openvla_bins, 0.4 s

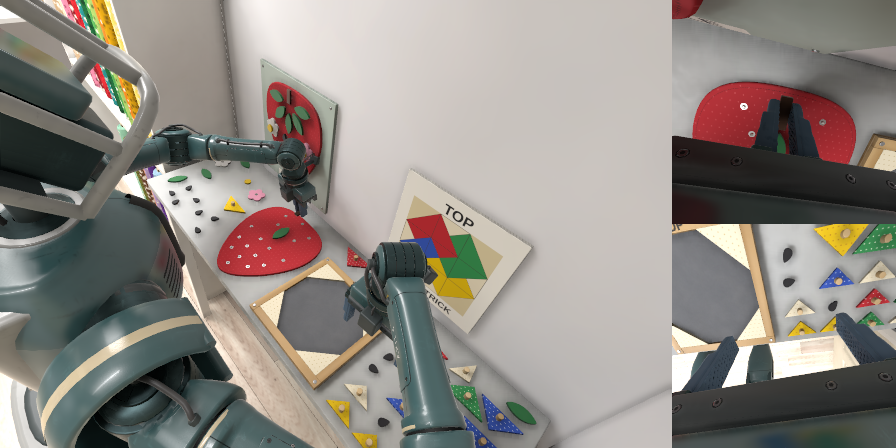R 68 203 623, -9 70 70, 72 54 -45, 110. L -101 -40 1002, 3 62 78, 66 57 -49, 12. Base. Camera 742, 9 -71 -70

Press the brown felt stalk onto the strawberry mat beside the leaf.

128 128 128 128 128 128 255 130 143 139 129 123 123 0 128 128 128
